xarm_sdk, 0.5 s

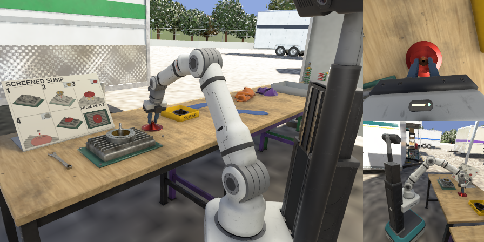R 449 -531 39, 19 -26 -95, -81 -59 0, 24. Base. Camera 213 685 461, 7 -94 -32, -100 -8 3
arm.set_servo_cartesian([449.4, -531.4, 39.0, 179.8, -18.7, -53.7])
arm.set_gripper_position(185)
base.move(0.0, 0.0, 0.0)

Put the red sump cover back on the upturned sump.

arm.set_servo_cartesian([454.9, -516.1, 92.8, 179.8, -18.7, -51.4])
arm.set_gripper_position(5)
